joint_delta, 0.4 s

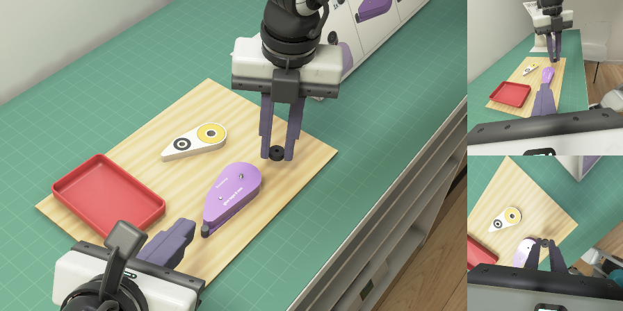R joints 113 53 -111 112 -78 83 -43, 420 -241 57, 0 0 -100, -99 -16 0, 21. L joints 79 36 -84 89 -48 49 -62, 490 -44 97, -6 -87 -49, -100 7 0, 0. Torso joints 302. Base. Camera 346 326 652, 16 -66 -73, -97 -26 3

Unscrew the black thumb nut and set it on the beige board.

R510518469524488483823479 L500499500499500500500501 B500500500
